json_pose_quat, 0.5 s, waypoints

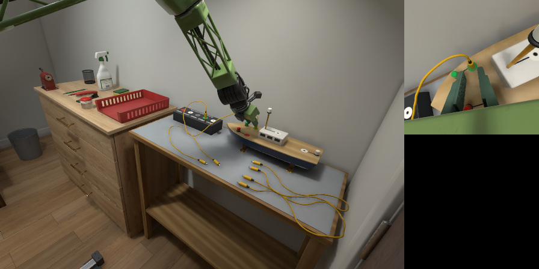R 1167 9 958, 68 13 -72, 20 -98 1, 25. Base. Camera 550 -621 1345, 43 77 -48, 88 -46 6
{"arm": {"position": [1.167, 0.009, 0.958], "rotation": [0.031, -0.922, -0.093, -0.373], "gripper": 0.025}, "base": [0.000, 0.000, 0.000]}

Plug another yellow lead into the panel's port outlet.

{"arm": {"position": [1.073, -0.007, 0.964], "rotation": [-0.111, -0.912, -0.310, -0.244], "gripper": 0.028}}
